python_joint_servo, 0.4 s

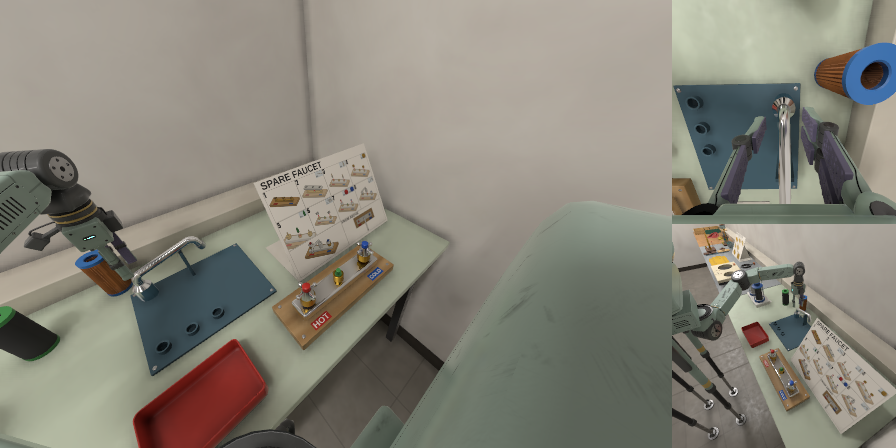R joints -45 106 88 73 75 96 -118, 822 77 118, 0 0 -100, 100 -1 0, 45. Torso joints 602. Base. Camera 219 -58 534, 57 -53 -63, -68 -74 0
arm.servo_j([-0.789, 1.857, 1.539, 1.277, 1.307, 1.683, -2.066])
arm.gripper.move(0.045)
torso.move(0.602)
base.move(0.000, 0.000, 0.000)

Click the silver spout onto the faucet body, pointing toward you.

arm.servo_j([-0.806, 1.801, 1.582, 1.332, 1.348, 1.612, -2.093])
